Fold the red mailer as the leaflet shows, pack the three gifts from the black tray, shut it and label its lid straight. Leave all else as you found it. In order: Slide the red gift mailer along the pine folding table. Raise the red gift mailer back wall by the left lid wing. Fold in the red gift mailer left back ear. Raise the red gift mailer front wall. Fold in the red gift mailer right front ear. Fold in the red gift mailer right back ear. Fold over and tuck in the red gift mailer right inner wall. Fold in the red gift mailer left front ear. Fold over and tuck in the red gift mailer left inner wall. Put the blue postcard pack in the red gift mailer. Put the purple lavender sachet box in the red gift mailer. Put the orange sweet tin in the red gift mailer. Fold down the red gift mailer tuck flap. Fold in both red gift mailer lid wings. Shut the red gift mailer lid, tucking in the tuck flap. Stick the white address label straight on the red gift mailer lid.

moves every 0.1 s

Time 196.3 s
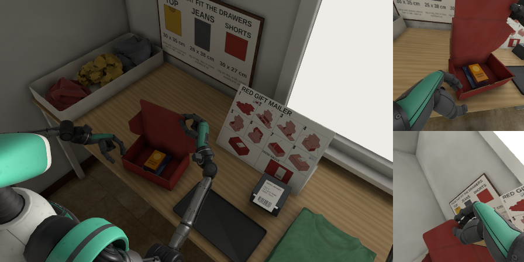C549 R490699439424504564552445565000t517539623i523556625m505547621r490540563l479540556e479728320 L422745429548576456449483416042t515482625i524425626m506424625r490459566l478461560e307693401

R500500499512497493500i494479490m500490494r500500497l500500498e497497510
R499501498516497491500t503534481i497478489r500500497l500500498e498496513
R498501497517497491500i498477489r500500497l500500498e501494514
R498500497517497491500
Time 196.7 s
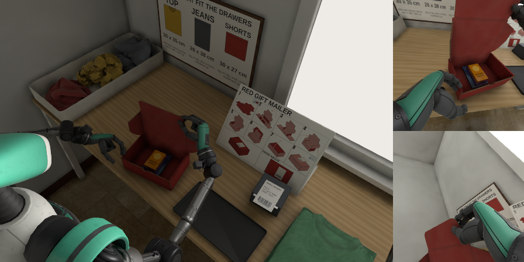C549 R489699438421499561542426553000t519539623i523556626m505545620r490540559l479540554e478726324 L422745429548576456449483416043t515482625i524424626m506424625r490459566l478461560e307693401

R499500498517497491500t499535481r500501497l500501498 Li498492500
R498500498516496491500
R498501497516496490500t498534481i497475488m500494496l500501498
R497502497516496491500
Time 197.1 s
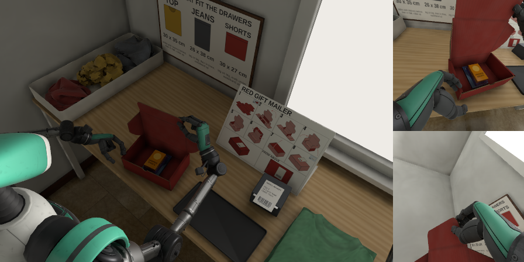C549 R489699436418496557529411535000t521540623i522558626m505542619r490541557l478541552e478722332 L422745429548576456449483416043t515482625i524424625m506424625r490459566l478461560e307693401

R497503496515497492500t496534481i497474487m500496498r499501499l500501499
R495506493510498494500
R494510489
R493515488t494533481i496472486m500498498r500502499
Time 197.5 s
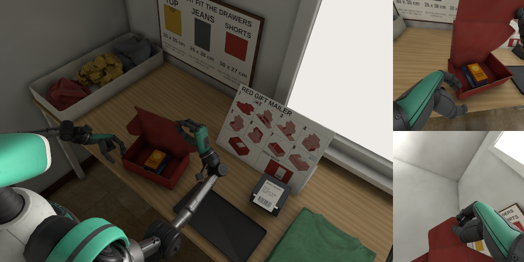C549 R486701432417494555523406525000t521542622i522560627m505543620r490542556l478542551e478720335 L422745429548576456449483416043t515482625i524423625m506424625r490459566l478461560e307693401

R494520490498500500500t493531483m500496498
R497524494495500502500t491529483m500494496
R499528498493501503500t490527484m500491494
R501532501491501504500t499529482i494475489m499487492 Li499496501
